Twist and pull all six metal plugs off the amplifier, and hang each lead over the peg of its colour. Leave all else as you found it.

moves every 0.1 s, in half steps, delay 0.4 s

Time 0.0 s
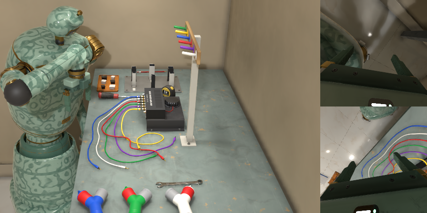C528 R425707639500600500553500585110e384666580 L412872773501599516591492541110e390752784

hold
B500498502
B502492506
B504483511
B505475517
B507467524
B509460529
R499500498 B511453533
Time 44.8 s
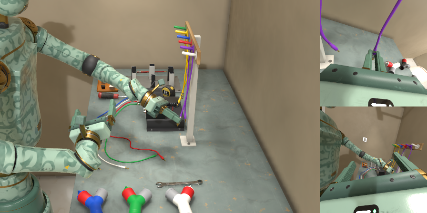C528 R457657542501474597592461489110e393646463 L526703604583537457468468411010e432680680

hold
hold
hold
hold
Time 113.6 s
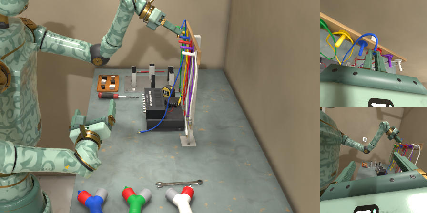C528 R457657542501474597592461488110e393646463 L525627637586549491508467406010e444660663

L498570496504510498500e480554515
L497576484491514493500
L495582474478516490500
L494590466471518489500
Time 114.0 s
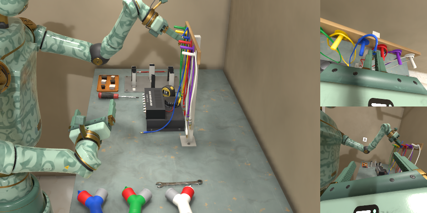C528 R457657542501474597592461489110e393646463 L526635636584554494502486401010e443662665

L494594461473518488500
L497602462478514490500e442574508
L499606468483508492500e445566498
L498610475491506493500e449556498
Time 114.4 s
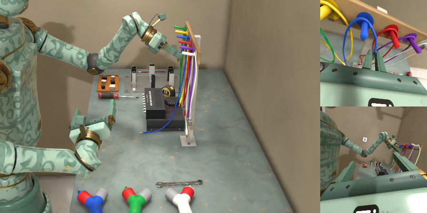C528 R457657542501474597592461489110e393646463 L525651633585550484493480402010e437676670

L497610484496504495500
L498606510499504498500
L498598536504502500500
L497576547509502500500
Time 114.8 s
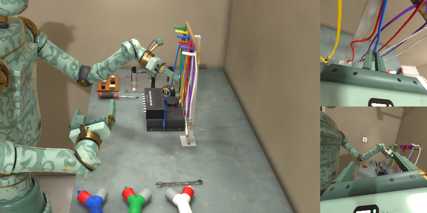C528 R457657542501474597592461489110e393646463 L525673626586540468482465408010e425691672

L498550546509502500500e480504530
L499524529
L498508510503500501500
hold
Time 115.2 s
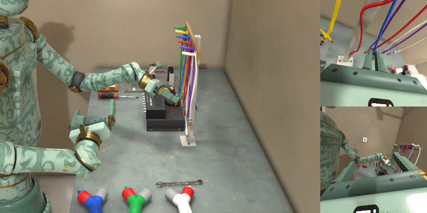C528 R457657542501474597592461489110e393646463 L525695627586538466479465409010e417698676

L500500500
hold
hold
hold
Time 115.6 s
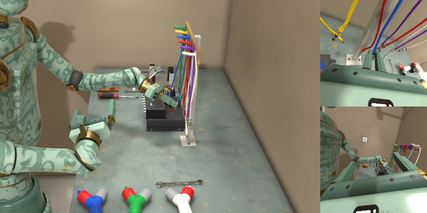C528 R457657542501474597592461489110e393646463 L524702634585540466478469407010e414699681

hold
hold
hold
hold
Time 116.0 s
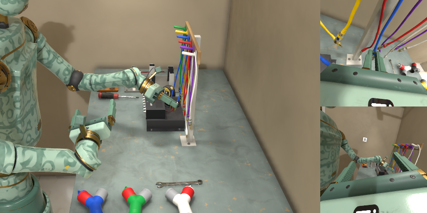C528 R457657542501474597592461489110e393646463 L524702634585540467478470407010e414699681

hold
hold
hold
hold
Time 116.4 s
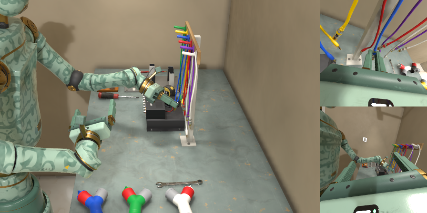C528 R457657542501474597592461489110e393646463 L524702634585540467478470407010e414699681

hold
hold
hold
hold
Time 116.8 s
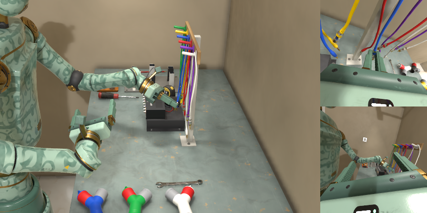C528 R457657542501474597592461489110e393646463 L524702634585540467478470407010e414699681

hold
hold
hold
hold
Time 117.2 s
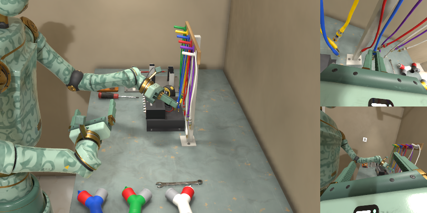C528 R457657542501474597592461489110e393646463 L524702634585540467478470407010e414699681

hold
hold
hold
L500498500500500500517
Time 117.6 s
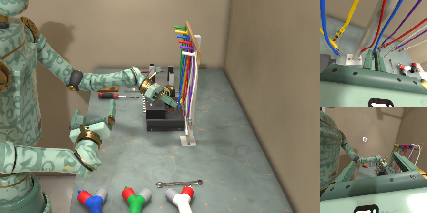C528 R457657542501474597592461489110e393646463 L524702634585540467478470407010e414699681

hold
hold
hold
L496498500
L479496496
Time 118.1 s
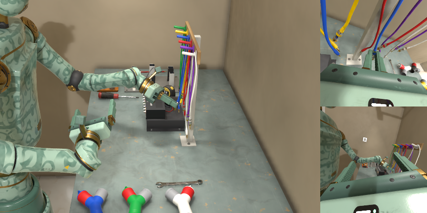C528 R457657542501474597592461489110e393646463 L524702634585540467478470407012e414699681

L458494494
L436490493
L420490491500500500528e447532508
L412488488e441532504
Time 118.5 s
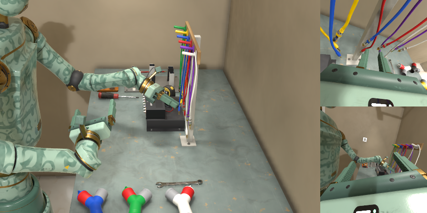C528 R457657542501474597592461489110e393646463 L524702634585540467478470407027e414699681

L416488487e444528502
L430490489
L447492493
L470496496
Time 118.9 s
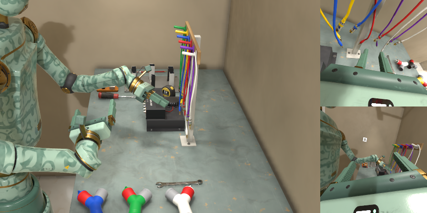C528 R457657542501474597592461489110e393646463 L512700632585540467478470407047e405704682

hold
hold
hold
L500498500
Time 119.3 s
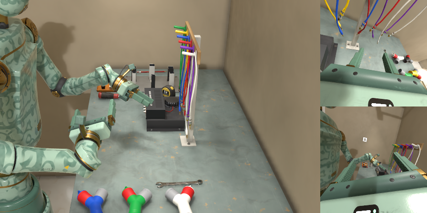C528 R457657542501474597592461489110e393646463 L496698629585540466478470407055e395708683

hold
hold
hold
hold
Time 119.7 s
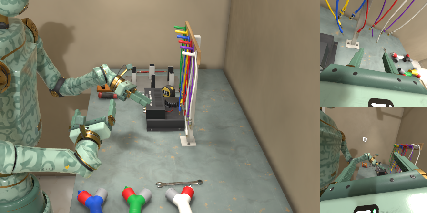C528 R457657542501474597592461489110e393646463 L495698629585540466478470407055e395709683

hold
hold
hold
hold
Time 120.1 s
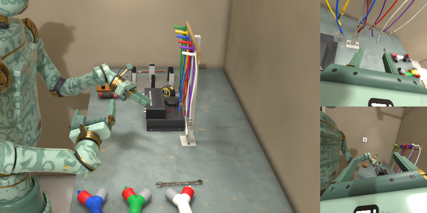C528 R457657542501474597592461489110e393646463 L495698629585540466478470407055e395709683

hold
hold
hold
hold
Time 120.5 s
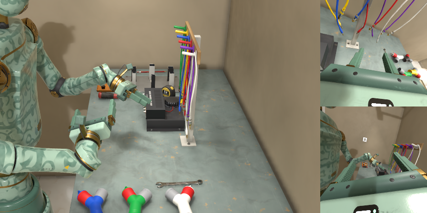C528 R457657542501474597592461489110e393646463 L495698629585540466478470407055e395709683

hold
hold
hold
hold
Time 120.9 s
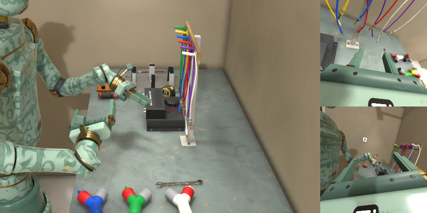C528 R457657542501474597592461489110e393646463 L495698629585540466478470407055e395709683

hold
hold
hold
hold
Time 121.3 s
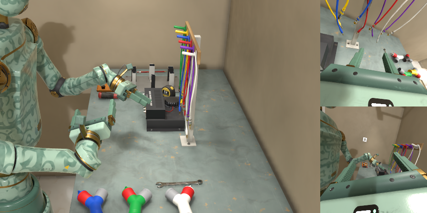C528 R457657542501474597592461489110e393646463 L495698629585540466478470407055e395709683

hold
hold
hold
hold
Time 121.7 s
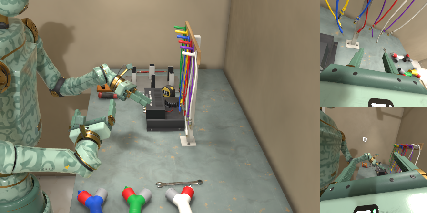C528 R457657542501474597592461489110e393646463 L495698629585540466478470407055e395709683

hold
hold
hold
hold
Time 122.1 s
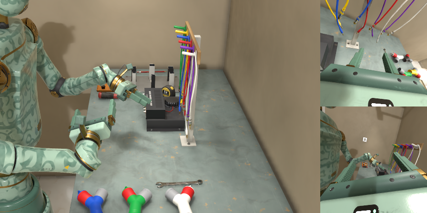C528 R457657542501474597592461489110e393646463 L495698629585540466478470407055e395709683

hold
hold
hold
hold
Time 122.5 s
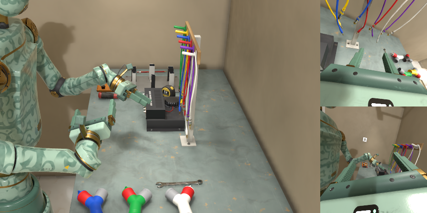C528 R457657542501474597592461489110e393646463 L495698629585540466478470407055e395709683

done
